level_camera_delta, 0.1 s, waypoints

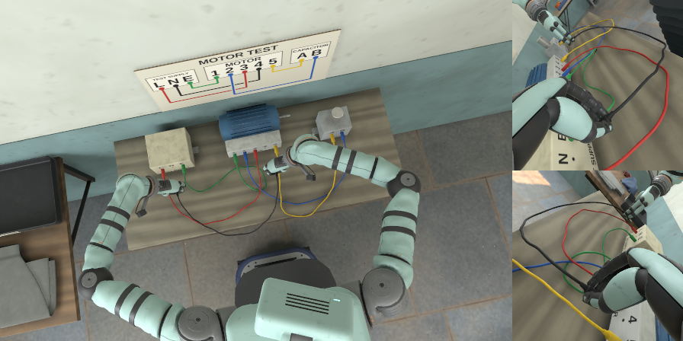R 29 1393 288, 1 100 -1, -99 1 -15, 7, tips 13 30 104, 17 49 105, 4 51 104. L -305 1396 222, 0 100 -1, -96 0 -28, 6, tips 13 -31 104, 17 -50 105, 4 -49 105. Base. Camera 1485, -3 98 21, 100 3 0

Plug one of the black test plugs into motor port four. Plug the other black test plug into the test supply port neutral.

R480515515501499500493t501513495i499490496m500497499 L495515515500509501494t501485495i500510496m500506497 B500500500
